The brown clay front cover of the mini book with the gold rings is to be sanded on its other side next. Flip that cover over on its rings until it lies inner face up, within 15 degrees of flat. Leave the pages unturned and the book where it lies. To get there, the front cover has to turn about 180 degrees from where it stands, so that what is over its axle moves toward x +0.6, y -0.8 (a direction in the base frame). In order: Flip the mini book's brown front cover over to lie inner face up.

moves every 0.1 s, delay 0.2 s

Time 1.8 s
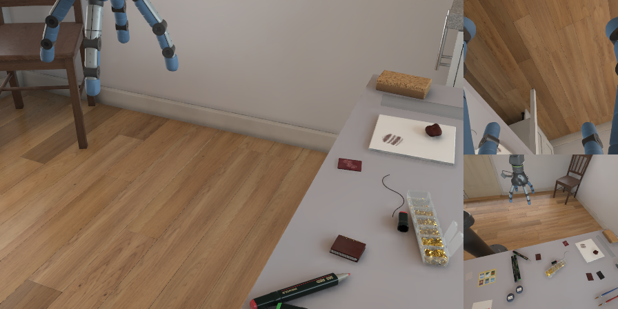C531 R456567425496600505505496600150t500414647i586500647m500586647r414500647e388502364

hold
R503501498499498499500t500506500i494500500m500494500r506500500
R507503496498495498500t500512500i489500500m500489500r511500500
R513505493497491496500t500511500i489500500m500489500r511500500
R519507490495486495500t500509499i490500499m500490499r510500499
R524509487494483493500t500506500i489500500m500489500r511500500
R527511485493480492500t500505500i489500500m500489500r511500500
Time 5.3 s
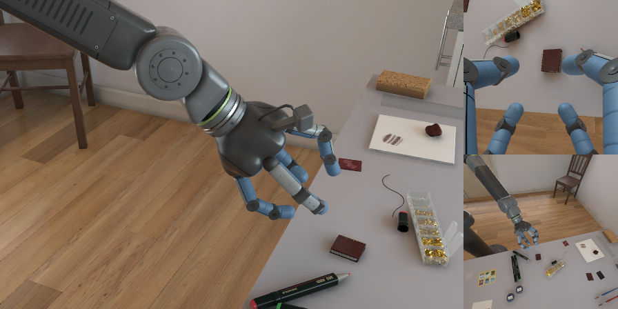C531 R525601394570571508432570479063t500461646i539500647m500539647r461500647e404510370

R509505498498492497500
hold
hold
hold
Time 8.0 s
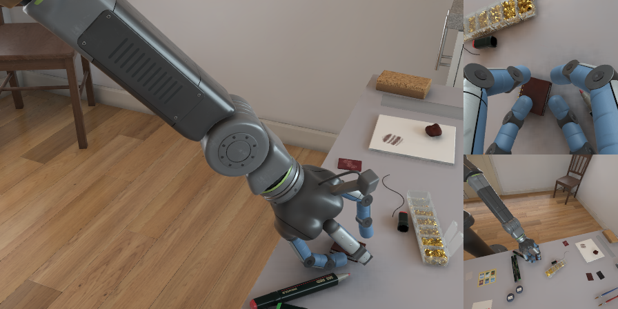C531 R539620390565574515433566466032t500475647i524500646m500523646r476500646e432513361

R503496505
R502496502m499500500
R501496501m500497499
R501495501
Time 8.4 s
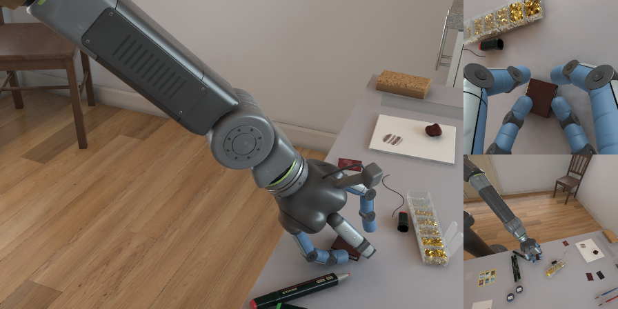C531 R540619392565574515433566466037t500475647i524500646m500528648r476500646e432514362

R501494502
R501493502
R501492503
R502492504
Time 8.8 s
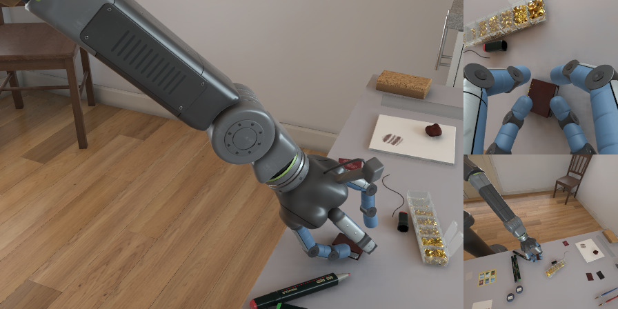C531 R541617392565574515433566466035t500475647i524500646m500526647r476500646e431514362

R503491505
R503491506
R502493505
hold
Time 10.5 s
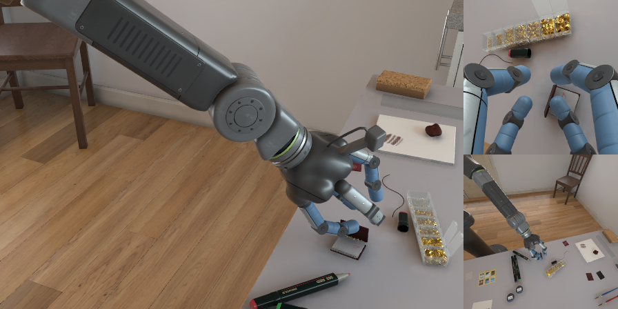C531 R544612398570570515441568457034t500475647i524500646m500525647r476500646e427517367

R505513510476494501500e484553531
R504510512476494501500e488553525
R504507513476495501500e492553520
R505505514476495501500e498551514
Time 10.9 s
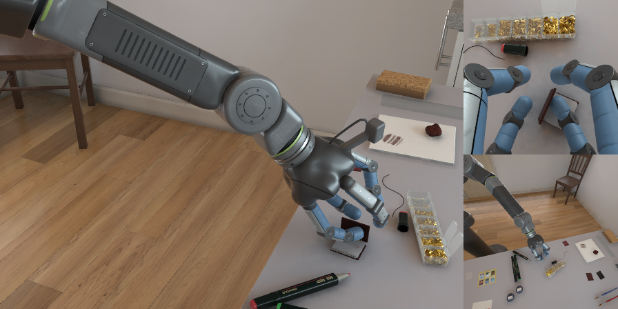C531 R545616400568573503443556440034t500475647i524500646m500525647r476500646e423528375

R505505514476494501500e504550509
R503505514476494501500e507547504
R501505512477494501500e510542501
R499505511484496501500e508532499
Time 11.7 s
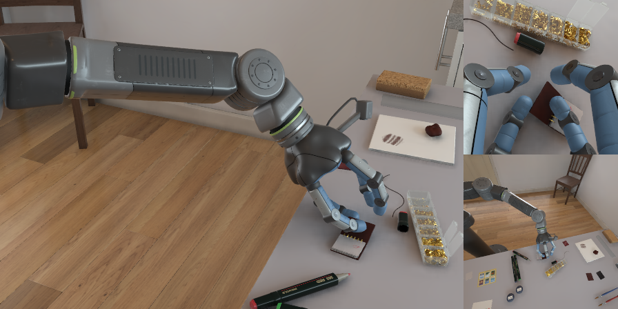C531 R547619408567571478450521416034t500475647i524500646m500525647r476500646e425557380

hold
R500499501
hold
hold
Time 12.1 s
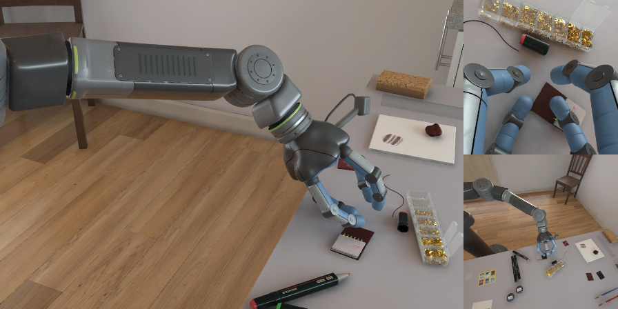C531 R547618409567571478450521416034t500475647i524500646m500525647r476500646e425558380

hold
R498491500t500495500i506500500m500505500r494500500
R495482500t500489500i512500500m500511500r488500500
R485469501t500485500i516500500m500515500r484500500
R475463500
R464459501
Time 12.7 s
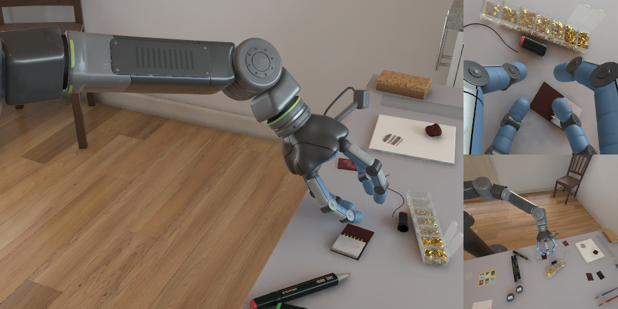C531 R546614409567571478450521416048t500468647i531500646m500531647r469500646e424556381

R460462500
R463469500
R472478500
R483488499
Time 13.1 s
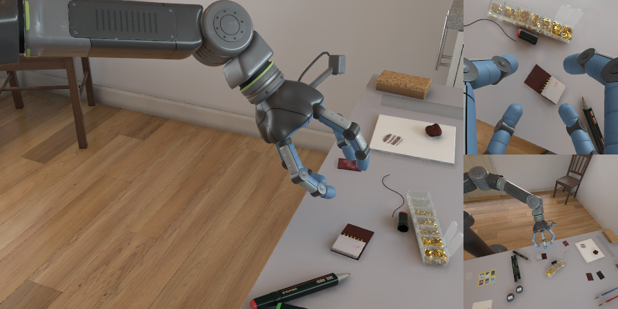C531 R535602410567571478450521416065t500459647i541500646m500541647r459500646e413547384

hold
hold
hold
hold
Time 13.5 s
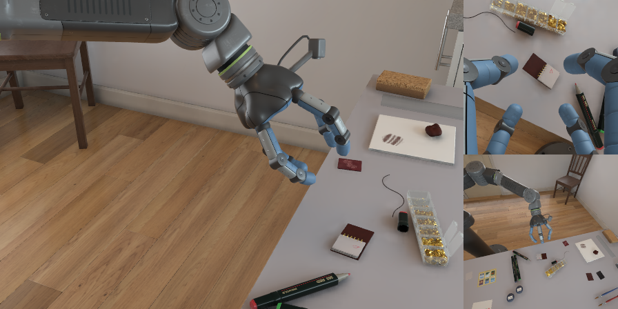C531 R529597410567571478450521416066t500459647i541500646m500541647r459500646e405543384

hold
R500500500
hold
hold
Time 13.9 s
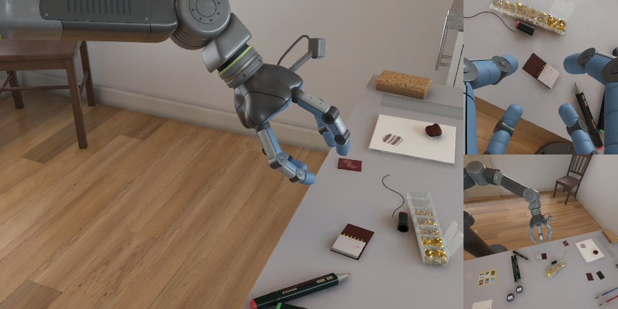C531 R529597410567571478450521416066t500459647i541500646m500541647r459500646e405543384

hold
hold
hold
hold
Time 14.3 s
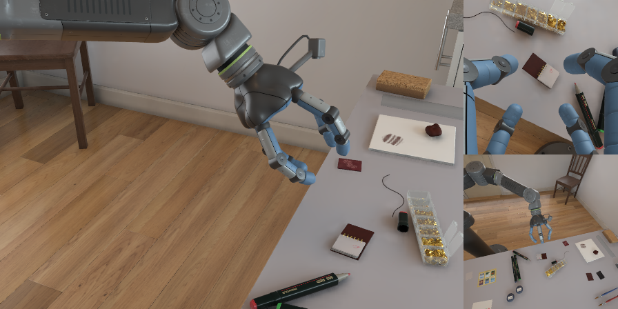C531 R529597410567571478450521416066t500459647i541500646m500541647r459500646e405543384

done
